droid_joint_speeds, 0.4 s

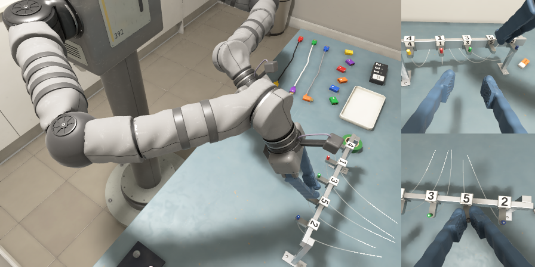R joints 85 32 -79 79 89 -82 -121, 754 -166 179, 55 12 -83, 22 -98 0, 5. L joints 74 23 -86 109 38 -82 -81, 644 -51 170, 84 -31 -44, -34 -94 0, 40. Camera 718 -556 750, -34 53 -78, 84 55 0

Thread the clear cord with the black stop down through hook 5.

[-0.06, -0.06, -0.01, -0.07, -0.07, 0.07, -0.02, 1.00, 0.00, 0.00, 0.00, 0.00, 0.00, 0.00, 0.00, 0.68]
